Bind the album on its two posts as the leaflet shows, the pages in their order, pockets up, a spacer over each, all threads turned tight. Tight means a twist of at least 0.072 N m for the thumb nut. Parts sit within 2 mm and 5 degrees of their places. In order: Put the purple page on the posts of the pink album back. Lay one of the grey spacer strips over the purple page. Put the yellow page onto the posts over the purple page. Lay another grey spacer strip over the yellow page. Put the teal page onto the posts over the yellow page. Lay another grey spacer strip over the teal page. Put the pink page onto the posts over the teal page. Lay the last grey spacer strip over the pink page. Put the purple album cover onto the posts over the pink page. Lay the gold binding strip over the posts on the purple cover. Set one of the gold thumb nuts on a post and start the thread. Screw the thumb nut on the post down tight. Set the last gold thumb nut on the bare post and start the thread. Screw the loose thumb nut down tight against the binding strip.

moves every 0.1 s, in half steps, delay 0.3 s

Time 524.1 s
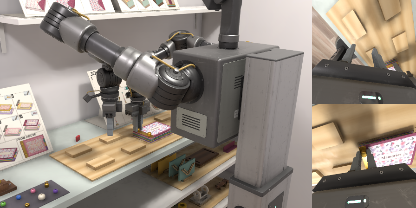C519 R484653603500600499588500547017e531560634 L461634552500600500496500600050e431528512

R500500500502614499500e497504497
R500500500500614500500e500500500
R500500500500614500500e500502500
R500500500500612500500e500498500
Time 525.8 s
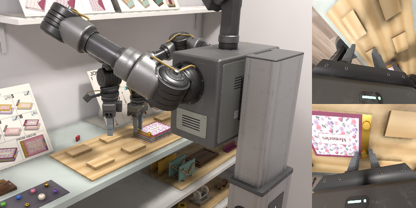C519 R484653603500600500458500409028e531562634 L461634552500600500496500600050e431528511

R507436504500494500522e510436499
R520432513500468500500
R534438521500438500500
R547456530499424498500
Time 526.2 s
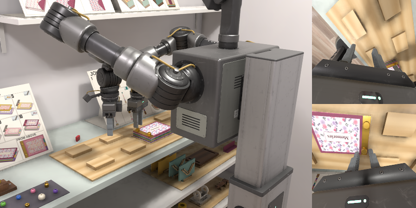C519 R484644604500600500459500409028e532553634 L461634551500600500496500600050e431528512

R555470536499422498500
R553486532500422500500e547470530
R543496525500426500500e538476524
R523500514499454498500
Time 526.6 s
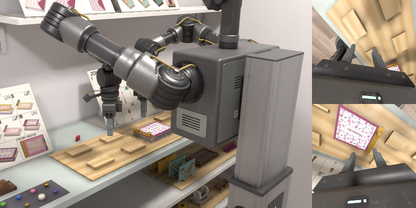C519 R493634609500600500508500400050e541543640 L461634551500600500496500600050e431528511

R507500504499482498500
R500500500
hold
R500500500500502500500
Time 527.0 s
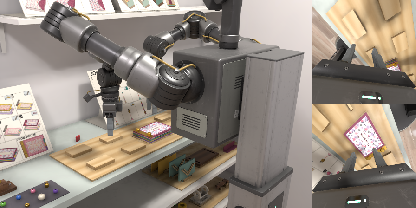C519 R499634613500600500543500410050e546540643 L461634552500600500496500600050e431528511

hold
hold
hold
hold
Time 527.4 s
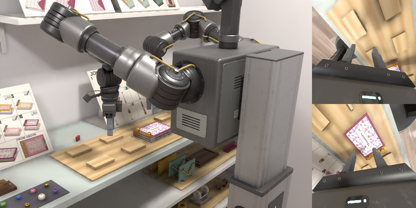C519 R499634613500600500542500409050e546540643 L461634551500600500496500600050e431528511

hold
hold
hold
hold
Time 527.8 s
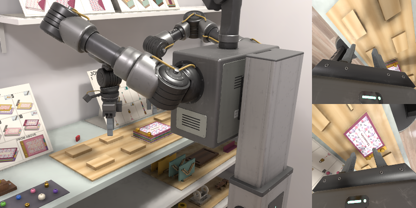C519 R499634613500600500542500409050e546540643 L461634551500600500496500600050e431528511

hold
hold
hold
hold
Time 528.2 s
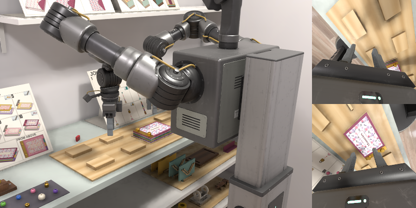C519 R499634613500600500542500409050e546540643 L461634551500600500496500600050e431528511

done
